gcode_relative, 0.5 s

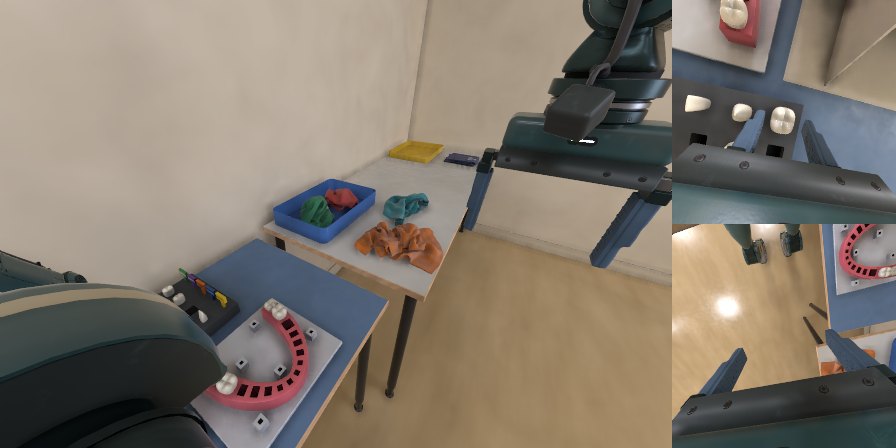R 417 6 493, 0 0 -100, 0 100 0, 110. L 75 622 86, 1 -35 -94, -100 -5 0, 52. Base. Camera 103 52 647, 70 49 -52, 58 -82 0

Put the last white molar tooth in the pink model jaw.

T2 G91 G1 X-0.3 Y-0.3 Z-24.5
